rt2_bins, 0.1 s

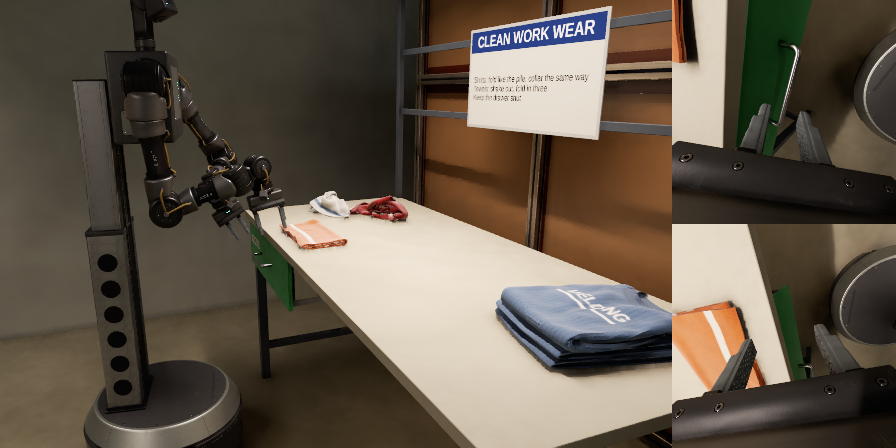R 419 -166 897, 19 3 -98, -97 -17 -20, 70. L 322 96 815, 48 8 -87, -86 -14 -49, 32. Base. Camera 296 -1889 1340, 19 95 -24, 98 -19 -1

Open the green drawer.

0 137 128 131 129 127 128 94 130 133 118 130 119 128 183 128 128 128
